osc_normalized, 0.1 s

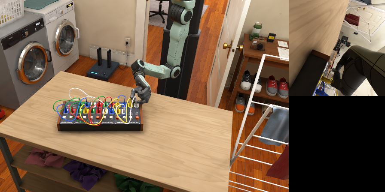R 585 -107 94, 92 -22 -31, 24 97 3, 0, tips 22 43 128, 25 66 131, 8 54 76, -13 51 68. Base. Camera 1662 220 993, -77 -20 -60, -30 95 6

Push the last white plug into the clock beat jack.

[0.000, 0.000, -0.013, -0.006, -0.011, 0.001, 1.00, 0.000, 0.000, 0.000, 0.000, 0.000, 0.000, 0.000, 0.000, 0.000, 0.000, 0.000, 0.000, 0.000, 0.000, 0.000]
